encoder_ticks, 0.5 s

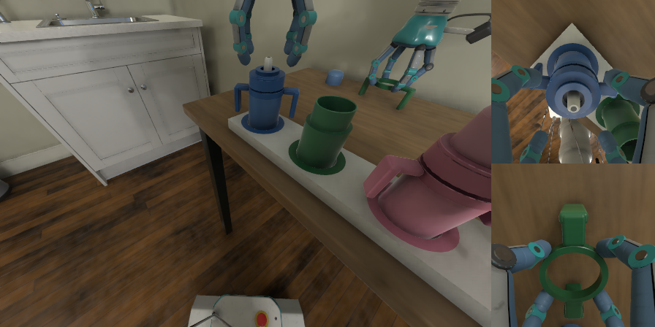R joints 76 45 -72 48 89 -83 -60, 612 -351 852, 0 1 -100, 23 97 1, 59, tips 0 -35 123, 36 0 123, 0 37 123, -36 0 123. L joints 95 19 -75 77 -86 89 27, 458 -23 944, 0 0 -100, 65 -76 0, 77, tips 0 45 122, 45 0 123, 0 -45 123, -45 0 123. Torso joints 405. Base. Camera 158 3 999, 71 2 -71, 3 -100 0
2912,2556,1234,2589,3062,1106,1369,59,0,-35,123,36,0,123,0,37,123,-36,0,123,3135,2269,1193,2923,1071,3057,2356,77,0,45,122,45,0,123,0,-45,123,-45,0,123,405,0,0,2048

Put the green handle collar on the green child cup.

2920,2566,1238,2605,3063,1094,1378,42,0,-21,119,15,0,116,0,15,116,-14,0,116,3143,2279,1200,2919,1080,3067,2346,78,0,46,122,46,0,123,0,-46,123,-46,0,123,405,0,0,2048
